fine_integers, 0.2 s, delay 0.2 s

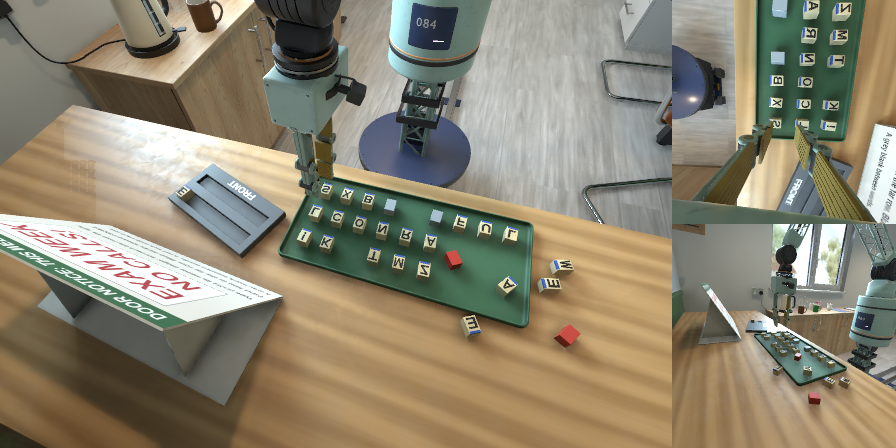R 768 -102 82, 1 -2 -100, 100 -9 2, 44. Camera 1179 107 592, -51 -23 -83, -33 94 -5
76815,-10185,8151,22992,21085,-3,4405

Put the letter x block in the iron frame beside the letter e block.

75022,-4478,7161,22613,21767,83,4405
